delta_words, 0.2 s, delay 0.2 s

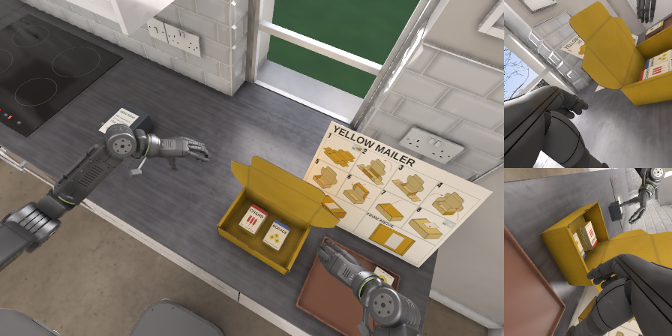R 259 730 140, 27 87 42, -84 0 54, 80, tips 13 -7 104, 17 85 106, 3 86 105, -10 86 102, -24 84 88. L -143 709 414, 34 94 7, -92 34 -18, 81, tips 13 10 103, 18 -88 105, 4 -89 105, -10 -90 102, -24 -88 85. Base. Camera 844, 5 87 49, 100 -5 0

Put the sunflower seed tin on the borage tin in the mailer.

R right 110 up 1 near 30 cw 3 close 1t500500500i500500500m500500500r500500500l500501500 L right 0t500500500i500499499m500500499r500500500l500500500 B500500500
